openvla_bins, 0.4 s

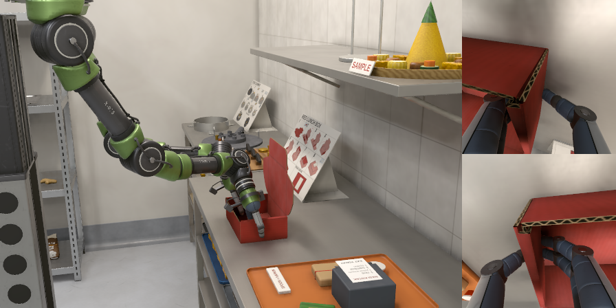R 94 250 1640, 29 92 25, -19 -20 96, 4, tips 0 -11 143, 12 10 144, -12 10 145. L 46 204 1850, 40 91 11, -16 -4 99, 5, tips 0 12 144, 12 -10 143, -12 -10 145. Base. Camera 1571, -3 -96 -27

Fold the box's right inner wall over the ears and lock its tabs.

129 126 128 128 128 128 0 128 128 128 128 128 128 128 128 128 128 128 128 128 128 128 0 128 123 126 128 131 126 128 131 126 128 128 128
